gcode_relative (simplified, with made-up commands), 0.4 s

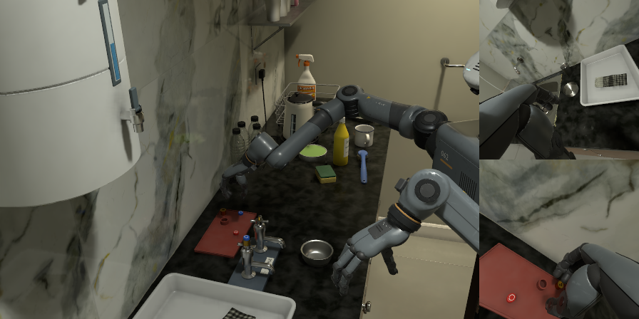R 672 -409 999, -1 1 -100, 82 -57 -1, 35, tips 17 20 124, 26 72 125, 6 72 125, -13 41 67. L 523 307 1208, 0 0 -100, -100 0 0, 96, tips 17 13 122, 29 -106 123, 6 -107 125, -18 -107 121. Base. Camera 889 1053 1895, -14 -88 -46, -98 19 -5

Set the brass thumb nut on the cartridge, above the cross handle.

T1 G91 G1 X21.3 Y-61.6 Z-41.2 A-0.4 B0.1 C24.8 S28.9
T1 M100 (thumb) 0.2 3.2 -0.1
T1 M100 (index) -0.4 -2.3 -0.2
T1 M100 (middle) 0.0 -2.3 -0.2
T1 M100 (ring) 0.0 0.2 -1.3
